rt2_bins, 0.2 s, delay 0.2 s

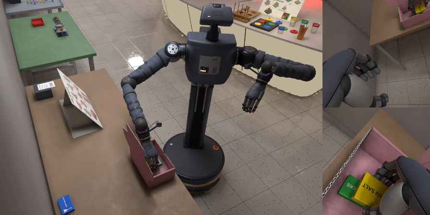R 597 -292 850, 0 0 -100, 83 55 0, 51, tips 15 12 125, 21 77 125, 3 78 125, -12 78 121, -28 74 109. L 421 193 1143, 0 1 -100, -82 57 0, 40, tips 15 -20 124, 21 -75 126, 4 -75 126, -12 -75 122, -27 -77 109. Base. Camera 1562 -191 2045, -77 -5 -64, -8 100 3

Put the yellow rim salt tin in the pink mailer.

0 128 128 126 128 128 128 156 128 116 130 128 135 129 128 132 129 128 130 128 128 128 128 128 128 128 128 128 128 148 128 128 128 128 128 128 128 128 128 128 128 128 128 128 128 128 128 128
